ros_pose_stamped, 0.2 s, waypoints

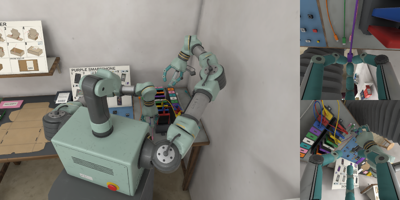R 553 -112 364, -28 32 -91, -57 71 42, 44, tips 0 -30 147, 26 15 147, -26 15 147. L 415 -53 128, -16 -15 -98, 85 -52 -6, 9, tips 0 14 133, 12 -9 132, -8 -5 130. Base. Camera -328 -270 1002, 72 22 -66, 31 -95 2
right_pose: {position: {x: 0.5532, y: -0.1122, z: 0.3639}, orientation: {x: 0.325, y: -0.920, z: -0.202, w: 0.079}}
right_gripper: {position: 0.0440}
right_thumb: {thumb_x: 0.0000, thumb_y: -0.0297, thumb_z: 0.1466}
right_index: {index_x: 0.0264, index_y: 0.0147, index_z: 0.1467}
right_middle: {middle_x: -0.0261, middle_y: 0.0150, middle_z: 0.1468}
left_pose: {position: {x: 0.4149, y: -0.0531, z: 0.1276}, orientation: {x: 0.865, y: 0.490, z: -0.105, w: 0.026}}
left_gripper: {position: 0.0094}
left_thumb: {thumb_x: 0.0000, thumb_y: 0.0140, thumb_z: 0.1328}
left_index: {index_x: 0.0120, index_y: -0.0086, index_z: 0.1324}
left_middle: {middle_x: -0.0082, middle_y: -0.0045, middle_z: 0.1302}
base: {forward: 0.0000, left: 0.0000, turn_left: 0.000}

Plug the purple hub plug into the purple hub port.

right_pose: {position: {x: 0.5529, y: -0.1130, z: 0.3638}, orientation: {x: 0.329, y: -0.919, z: -0.201, w: 0.080}}
right_gripper: {position: 0.0443}
right_thumb: {thumb_x: 0.0000, thumb_y: -0.0304, thumb_z: 0.1469}
right_index: {index_x: 0.0267, index_y: 0.0159, index_z: 0.1456}
right_middle: {middle_x: -0.0263, middle_y: 0.0153, middle_z: 0.1469}
left_pose: {position: {x: 0.4253, y: -0.0395, z: 0.2129}, orientation: {x: 0.874, y: 0.475, z: -0.106, w: 0.017}}
left_gripper: {position: 0.0000}
left_thumb: {thumb_x: 0.0000, thumb_y: 0.0114, thumb_z: 0.1307}
left_index: {index_x: 0.0086, index_y: -0.0037, index_z: 0.1293}
left_middle: {middle_x: -0.0089, middle_y: -0.0051, middle_z: 0.1297}
base: {forward: -0.0001, left: -0.0005, turn_left: -0.001}
